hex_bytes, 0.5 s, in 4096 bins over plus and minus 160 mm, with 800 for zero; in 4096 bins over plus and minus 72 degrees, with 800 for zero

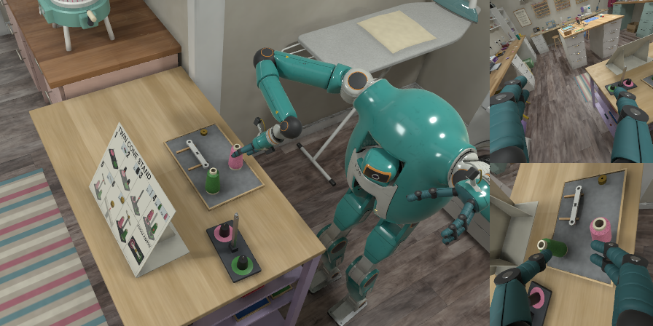R 82 1238 1139, -61 76 20, 65 35 67, 58, tips 0 -38 145, 12 37 147, -12 37 146. L 501 892 647, -87 37 -32, -23 28 93, 126, tips 0 75 145, 12 -74 147, -12 -74 147. Base. Camera 2207, 6 75 66, 100 -7 0

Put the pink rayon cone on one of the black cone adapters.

9AD9A396B6D47419AF7758007C9800800836800800835800800800800800800800000800800800800800800800800800800800800
